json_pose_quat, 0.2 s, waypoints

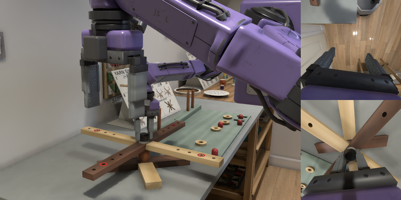R 445 32 114, 0 0 -100, 74 68 0, 32. L 260 500 354, 0 0 -100, -98 21 0, 94. Base. Camera -24 935 490, 43 -87 -24, -90 -44 0
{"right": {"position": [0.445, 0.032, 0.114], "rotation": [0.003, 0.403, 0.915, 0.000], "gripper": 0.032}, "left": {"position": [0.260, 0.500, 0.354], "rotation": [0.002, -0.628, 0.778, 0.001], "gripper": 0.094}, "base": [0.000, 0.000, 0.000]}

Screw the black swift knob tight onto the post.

{"right": {"position": [0.445, 0.033, 0.113], "rotation": [0.003, 0.441, 0.897, 0.000], "gripper": 0.000}, "left": {"position": [0.260, 0.501, 0.354]}}
